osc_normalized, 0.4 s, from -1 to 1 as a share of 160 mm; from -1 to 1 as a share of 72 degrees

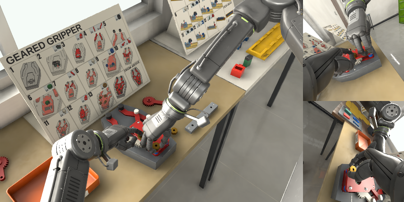R 433 -45 75, -1 -2 -100, 47 88 -2, 14, tips 13 27 104, 20 52 104, 5 55 105, -8 34 49, -18 34 44. L 495 2 66, -21 -26 -94, -20 95 -22, 0, tips 27 -65 79, 24 -92 102, 4 -33 53, -8 -32 49, -19 -32 46. Base. Camera 200 315 701, 40 -57 -72, -81 -59 1

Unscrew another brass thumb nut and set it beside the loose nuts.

[0.009, -0.001, -0.001, -0.003, 0.001, 0.418, 1.00, 0.000, 0.000, 0.000, 0.000, 0.000, 0.000, 0.000, 0.000, 0.000, -0.006, 0.006, -0.004, -0.002, 0.006, -0.004, -0.001, 0.000, 0.000, 0.000, 0.000, 0.000, 1.00, 0.000, 0.000, 0.000, 0.000, 0.000, 0.000, 0.000, 0.000, 0.000, 0.000, 0.000, 0.000, 0.000, 0.000, 0.000, 0.000, 0.000, 0.000]
